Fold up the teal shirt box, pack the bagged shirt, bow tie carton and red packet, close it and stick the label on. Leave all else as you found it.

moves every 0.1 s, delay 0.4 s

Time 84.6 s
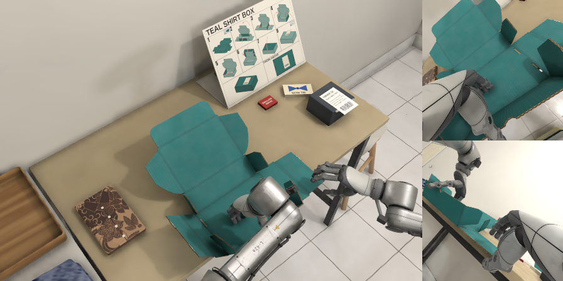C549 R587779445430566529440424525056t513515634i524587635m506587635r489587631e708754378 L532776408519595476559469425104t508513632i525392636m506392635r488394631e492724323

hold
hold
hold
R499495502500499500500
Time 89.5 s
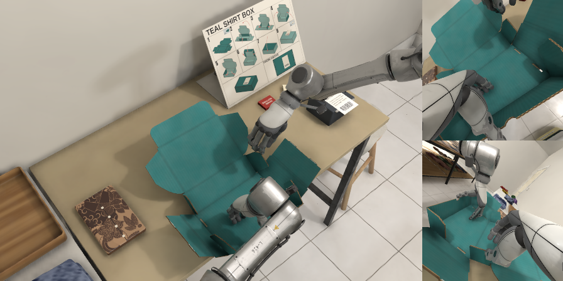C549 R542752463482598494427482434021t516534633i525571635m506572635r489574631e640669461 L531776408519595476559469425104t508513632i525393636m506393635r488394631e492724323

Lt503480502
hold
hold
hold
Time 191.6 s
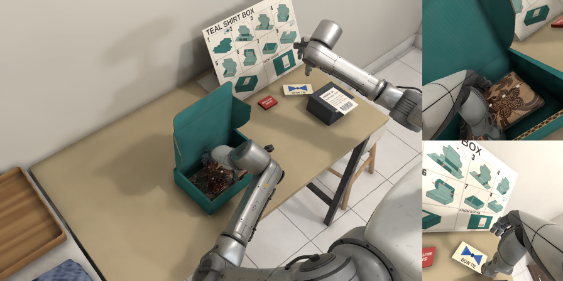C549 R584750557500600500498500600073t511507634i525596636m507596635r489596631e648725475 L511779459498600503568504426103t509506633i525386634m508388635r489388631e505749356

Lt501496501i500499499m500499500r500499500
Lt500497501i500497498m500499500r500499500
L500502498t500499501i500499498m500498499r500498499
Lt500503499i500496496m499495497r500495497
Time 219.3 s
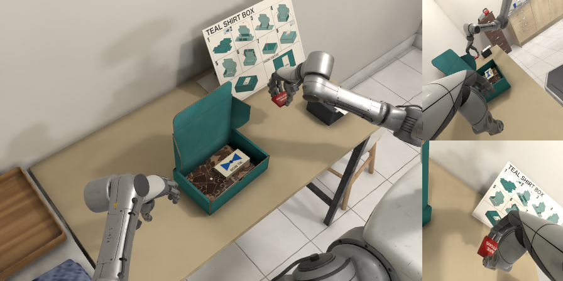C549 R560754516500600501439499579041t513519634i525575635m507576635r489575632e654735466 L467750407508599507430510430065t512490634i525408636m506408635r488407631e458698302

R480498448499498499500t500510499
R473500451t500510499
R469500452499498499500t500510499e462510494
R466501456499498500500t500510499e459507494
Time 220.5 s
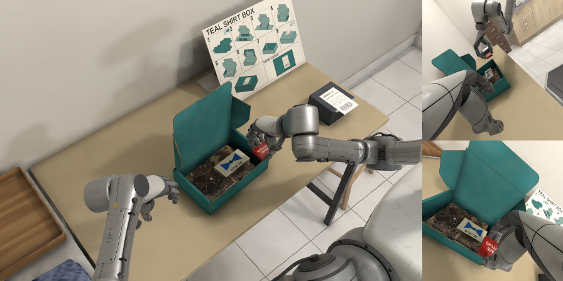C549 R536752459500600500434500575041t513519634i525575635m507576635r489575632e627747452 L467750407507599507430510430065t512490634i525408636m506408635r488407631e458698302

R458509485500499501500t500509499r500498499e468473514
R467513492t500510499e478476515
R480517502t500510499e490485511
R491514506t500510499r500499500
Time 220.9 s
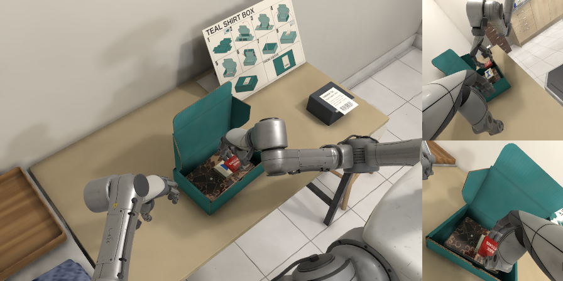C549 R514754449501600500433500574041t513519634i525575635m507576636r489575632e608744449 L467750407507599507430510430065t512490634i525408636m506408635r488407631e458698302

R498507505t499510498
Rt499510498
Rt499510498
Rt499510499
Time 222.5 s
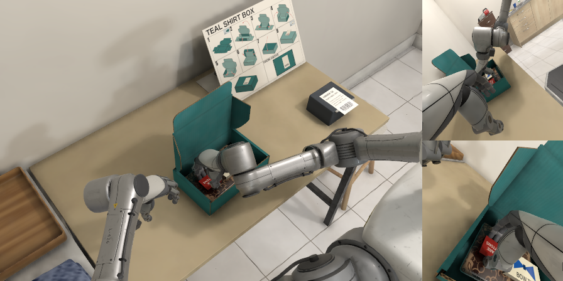C549 R498774447500600500432500573041t513519634i525575635m507576635r489574631e600738451 L467750407507599507430510430065t512490634i525408636m506408635r488407631e458698302

R501497500
R502492499t500500499i500502500m500502500r500502500e498495504
R503483499t500499500m500502500r500502500
R507474499502500502500t499496500i500505500m500505500r500506500
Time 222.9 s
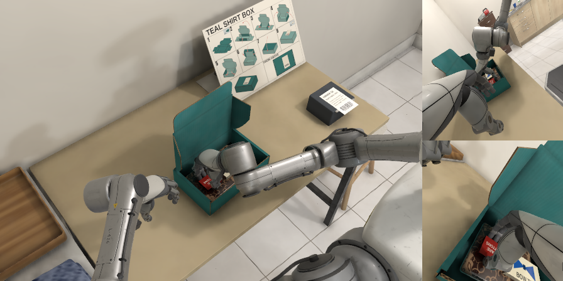C549 R498774447500600500432500573042t513518634i525575636m507576636r489574631e601738451 L467750407508599507430510430065t512490634i525408636m506408635r488407631e458698302

R513468498503500503500t499493500i500510500m500510500r500512500
R519466497504500504500t499492500i500513500m500512500r500514500
R522465496505500504500t499493500i500511500m500511500r500512500e510496511
R518472497504500503500t500497500r500507500
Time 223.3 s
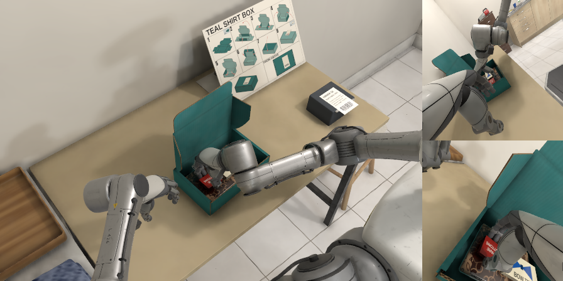C549 R498771447500600500432500573045t513517634i525577636m507578636r489576631e600737452 L467750407508599507430510430065t512490634i525408636m506408635r488407631e458698302

R510486499t500500499
Rt500502500
Rt500501500
hold
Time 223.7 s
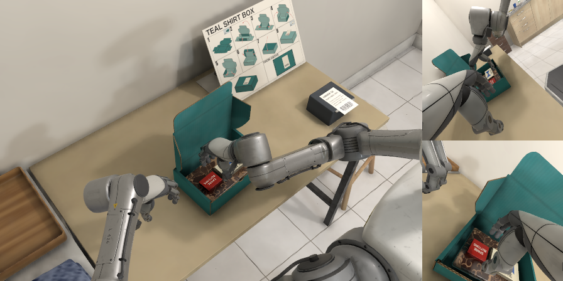C549 R505757446494600506432492573065t512509634i525590636m507590636r489590631e604736456 L467750407508599507430510430065t512490634i525408636m506408635r488407631e458698302

R504491502503500503500t500497500i500504500m500503500r500504500 L510502502503498498500
R510478506509500508500 L524508507508496493500
R514469509513500511500 L534512511512495489500
R515466510514500512500 L537513512514494488500
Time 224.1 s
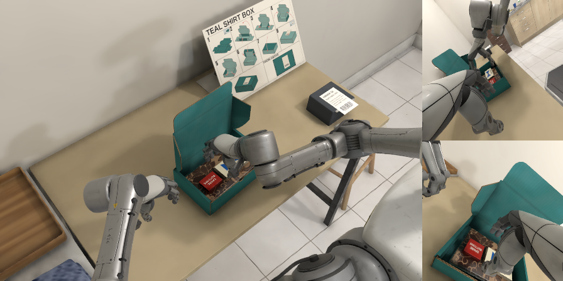C549 R507754446493599507432490573068t512509634i525592636m507593636r489593631e605736457 L467750407508599507430510430065t512490634i525408636m506408635r488407631e458698302

R513465510513500513500e514492515 L537515512514494488500
R510464510513499513500e511489515 L536516511514494488500
R502460511513500511500e503487513 L530516509513495490500
R493456510512500510500e492483510 L520515506511497491500
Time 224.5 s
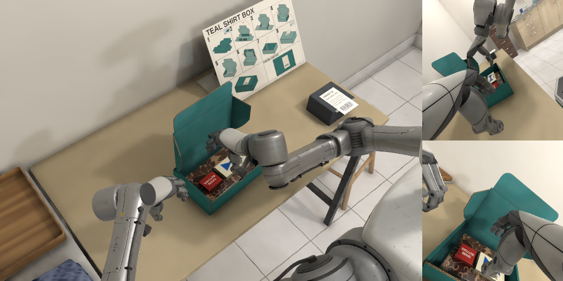C549 R509746449484597518434476571073t511507634i525596636m507596636r489596631e608735459 L475753410516597517435523428065t512490634i525408636m506408635r488407631e461704299

R486454509511500510500e485480510 L511516503510499492500
R483454509510500509500e483480509 L505519501509500493500
R484462510508500507500e486482508 L502520500506500495500
R487476511505500505500e491487506 L502519500503500498500
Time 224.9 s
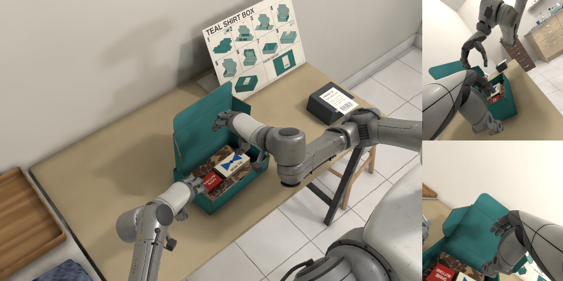C549 R512730454467587535440451564074t511506634i525596636m507596636r489597631e612731465 L490759416529588538446548430065t512490634i525408636m506408635r488407631e469719295

R487490514e496491505 L502514500
R483499520500500501500e497493503
R484504519499500500500e498495502 L501503500
R490508513498500499500
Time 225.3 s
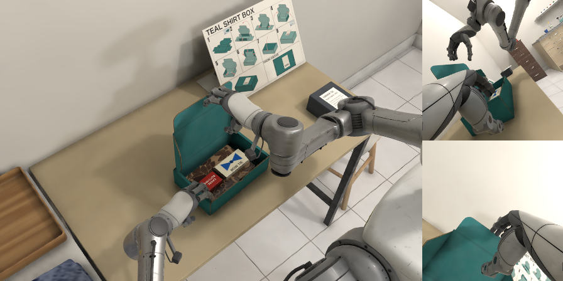C549 R504712458456577547447436556074t511506634i525596636m507596636r489597631e606723469 L493767417537579549453561437065t512490634i525408636m506408635r488407631e477730294

R496511505497500498500 Li500503500m500503500
R501517500496500497500 Li500504500
R508516493497500497500 Lm500504501
R515509485498499498500e505507498 Li500504500
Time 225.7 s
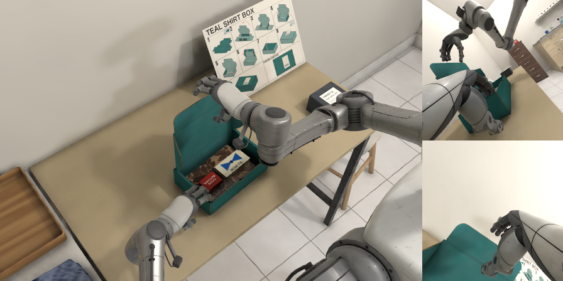C549 R497710465455575548448434555074t511506634i525596636m507596636r489597631e604719470 L493770417538578550453563438067t512490634i525406635m506406635r488407631e479733295

R520503479e505507498 Li500505500m500504501
R522501478499500499500e504508496
R522502478i500499500e504509494 Lm500505500
R522504478501500501500e505510494 Li499505501
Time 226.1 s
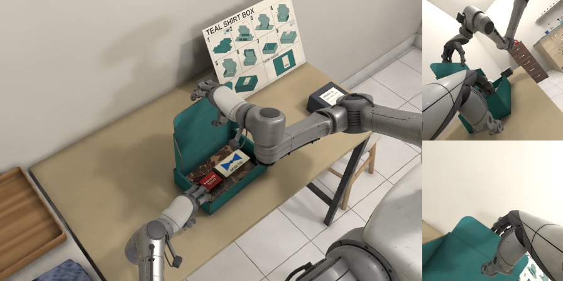C549 R496716466458579545446439558074t511506634i525596636m507596636r489597631e605722469 L493770417538578550453563438067t512490634i525406635m506406635r488407631e479733295

R522508478503500503500e508513493
R521512478505500504500e510515492
R519516480507500506500e514515492 Lm500505500
R517520483510501509500e518516492 Li500506500
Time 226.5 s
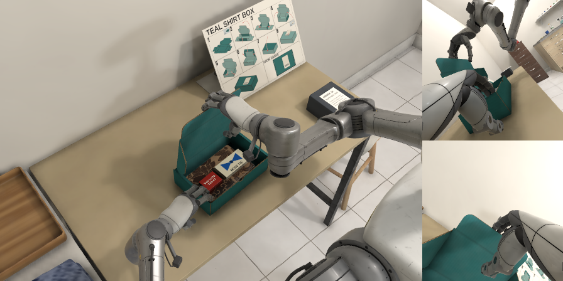C549 R505718457459580543445440558074t511506634i525597636m507596636r489597631e607725467 L493770418538578550453563438066t512490634i525407635m507407635r488407631e479733295

R514524486512501511500i500498500r500499500e520515493
R509527490513500512500i500497500e519513494
R506530494512499510500i500496500m499497499r500497500e517511495
R504532497509499507500i500495500m499496499e513510495
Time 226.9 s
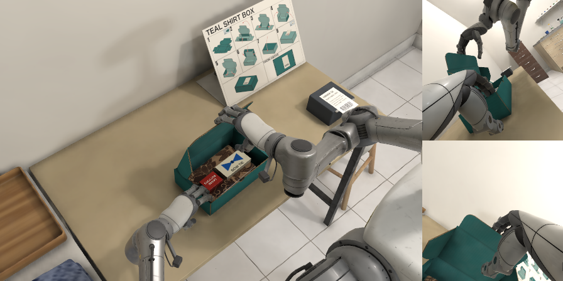C549 R514722448454574549449433554075t511506634i525597635m507597636r489597631e612731464 L493770418538578550453563438066t512490634i525407636m507407635r488407631e479733295

R501533501505500505500i500494500m500495499r500497500e509508495
R497530505503500503500m500495500r500497500
R492525510503500503500i500495501
R488520515504500504500i500495501r500500501
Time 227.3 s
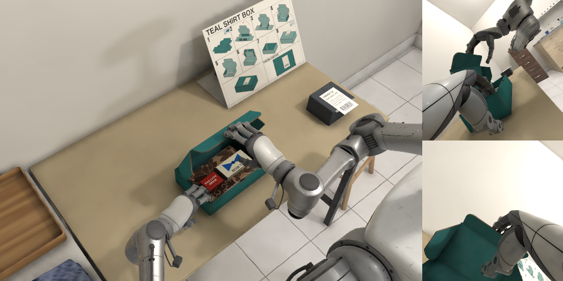C549 R518731443443555561463416540077t511506634i525599635m507599635r489599631e619737462 L493770417538578550453563438065t512490634i525408636m507408635r488407631e479733295

R484516519505500505500m500495501r500501500 Li499505499m499505500
R481512523506500505500r500502500e489493504
R484508520504500503500
Ri500499500m500494500 Lm500505500
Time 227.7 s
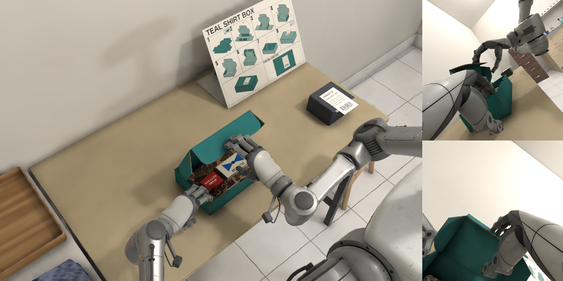C549 R517741444439547565468412534075t511506634i525596635m506597634r489595631e622740460 L493770417538578550453563438065t512490634i525408636m507408635r488407631e479733295

R498501504i500501500m500494500
Ri500503500
Li500504501
R506493497496500497500t501503500i500496500r500496500 L501500500t501496500i500502501m500501500r500504500
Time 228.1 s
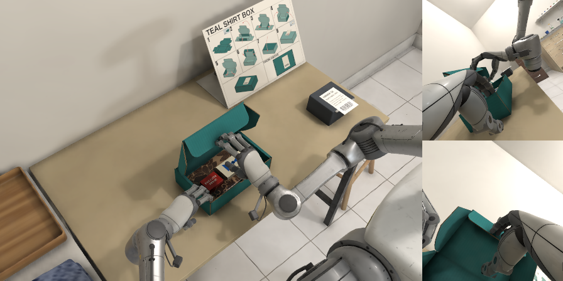C549 R510747452436535568476406526073t511506634i525593636m506598635r489597631e618738460 L493770418538578550453563438065t512490634i524409635m506408635r488407631e479733295

R517479487491501493500t501505500i500496500m500495500r500495500 L500495500498501501500t500496500i500503501r500507500
R528470486489500489500m500495500r500495500e516497507 L500490500499502501500t500492500i500505500m500502500
R534469495489497488500t501505500i500496500m500495500r500495500e525489517 L500485500499502501500t500494500i500506500m500503500r500504500
R538471508490493489500t501504500i500496500m500501500r500495500e537478527 L499478499t500493500i500505500m500504500r500499500
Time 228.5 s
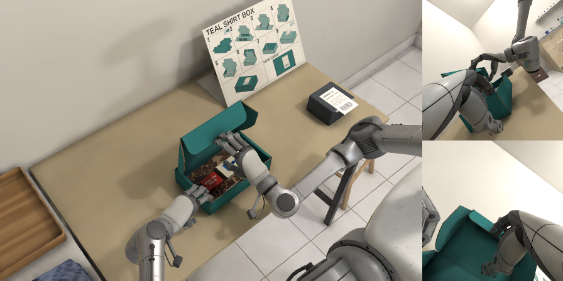C549 R509747452436535568476406526073t511506634i525595636m506596635r489597631e618738460 L493770418538578550453563438065t512490634i524409635m506408635r488407631e479733295

R541473517490490490500t500501500i500500499m500499500e548467533 L496468498498501502500t500493499i500506499m500505499r500499500
R539477521491488490500t500510499i500495499m500496499e554458534 L489460496495501504500t499503500i500499500m500502500
R533484520492486490500t500501500i500499500m500498500e555452531 L480457493492501507500
R527491520494486490500t500501500m500497500e553448525 L474456495491503507500
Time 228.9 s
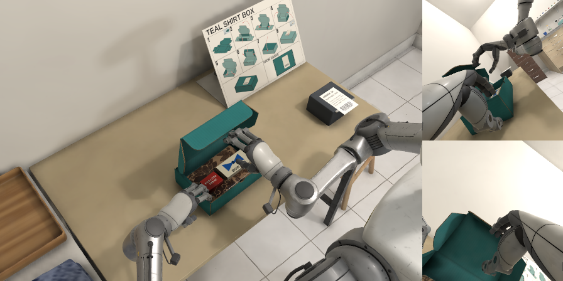C549 R517739448441551563465414536065t512510634i525591636m506591636r489592631e625736464 L493767418538578549452562438057t513485634i525412636m506409635r488414631e477731295

R522496520495486489500 L472456501493507506500
R519500520496485489500 L474459509495511504500
R517503520496485489500 L481466517498515501500
R517504520496485490500 L490472522501517498500
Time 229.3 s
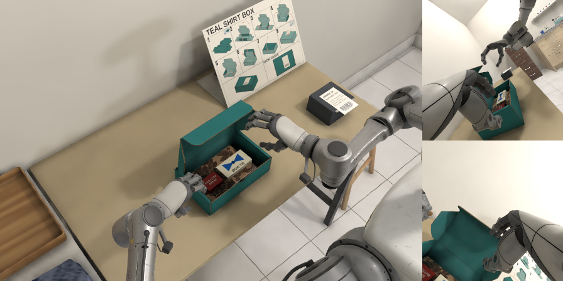C549 R534729455442569543443428540053t513518634i525586635m506588635r489588631e647720478 L487751416534584543447555435052t513482634i525415635m506413635r488413631e469718294

R516504520496484490500 L498479524503516495500
R516504520496484489500 L504484525504516493500
R515503520496484489500 L506486525504515492500
R513503520496484491500 L507488525504515492500
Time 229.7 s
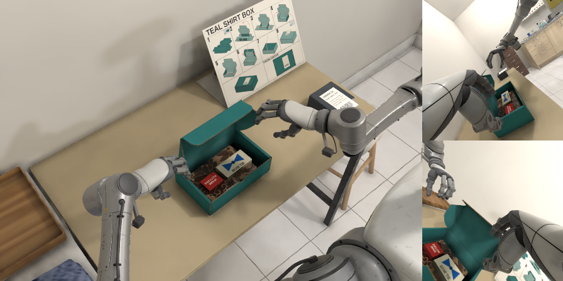C549 R543730463447581526425441529055t513515634i525587636m506587635r489588631e666698484 L476735418534589531435547440055t513485634i525414636m506413635r488413631e461708306

R511502518497483494500 L507489525505515492500
R508501516498482496500 L507491520504512494500
R506501515498481497500 L504494509
R505499514498481499500
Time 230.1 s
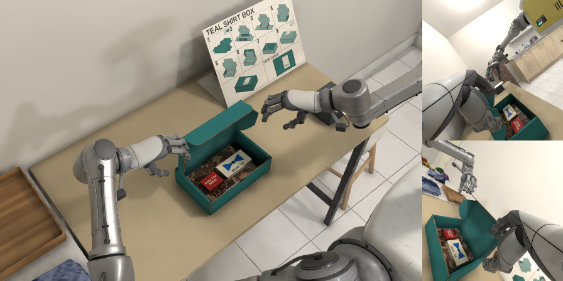C549 R549732471456589510411455513055t513515634i525587636m506587635r489588631e677679484 L477727429549583526428556459055t513485634i525414636m506413635r488413631e461708327

R503498512499481500500
R502498511499481501500e480494507
R500499511499481502500e478500508
R499499510499481502500e478505508
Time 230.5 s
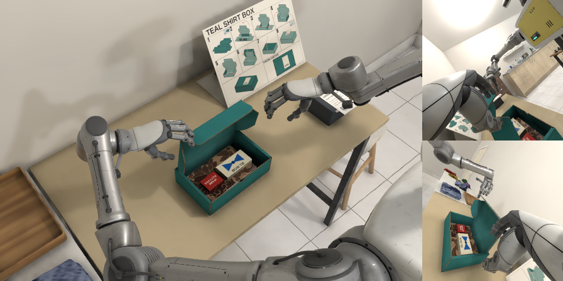C549 R553733478462592496408462490055t513515634i525587636m506587635r489588631e677666485 L480724437560577521427564474055t513485634i525414636m506413635r488413631e463708344

R498498509498481502500e474507509 Le499498503
R496497508498481503500e470508509
R493495507497481504500
R489494504497482504500
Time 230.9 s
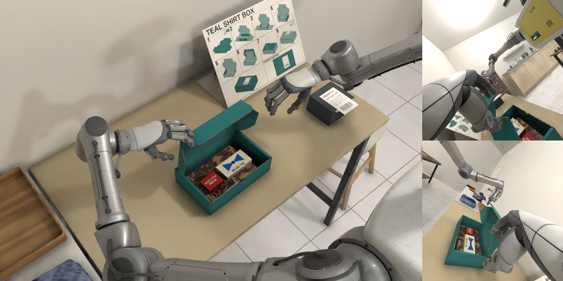C549 R554732483463592485415460466055t513515634i525587636m506587635r489588631e671662487 L479723436560577521427564474055t513485634i525414636m506413635r488413631e463708343

R484492503496482504500
R480490500494483505500
R476489498493483506500
R473488496492484506500
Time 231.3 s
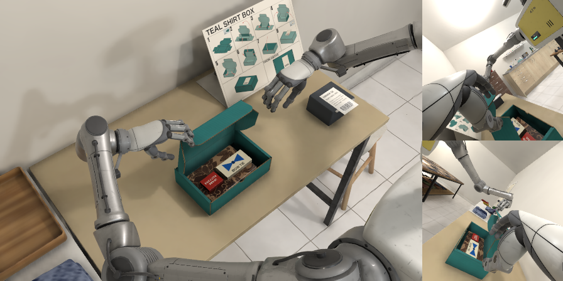C549 R553732486464590473427455448055t513515634i525587636m506587635r489588631e660665490 L479723437560577521427563474055t513485634i525414636m506413635r488413631e463707343

R471487495492484506500
R477489495494487505500
hold
R499498498 L502499499
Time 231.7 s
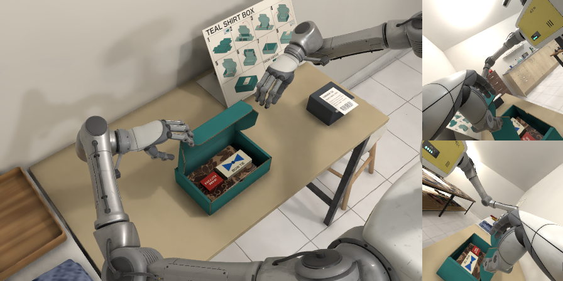C549 R544727487467583456449445434055t513515634i525587636m506587635r489588631e643671492 L479724437560577521427563474055t513485634i525414636m506413635r488413631e463707343

hold
hold
hold
hold
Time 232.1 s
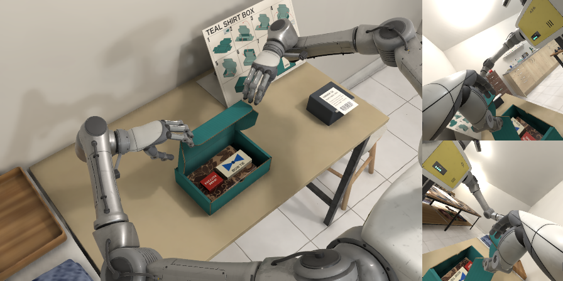C549 R535723485471577443465436431055t513515634i525587636m506587635r489588631e626676491 L479724436560577521427564474055t513485634i525414636m506413635r488413631e463707343

R500501499
hold
hold
hold
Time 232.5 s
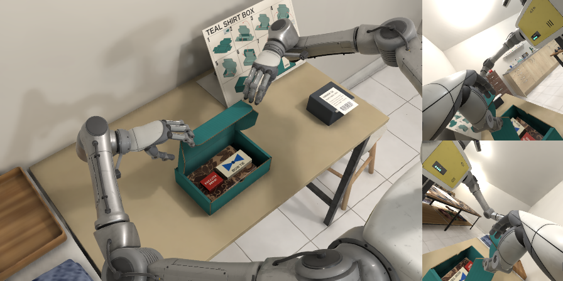C549 R535723485471577443465436431055t513515634i525587636m506587635r489588631e626676491 L480724436560577521427563474055t513485634i525414636m506413635r488413631e463707343

R495505494 L506505504
R489511489 L512511508
R487514486 L515514510
R489513486500502500500 L516513509500498500500
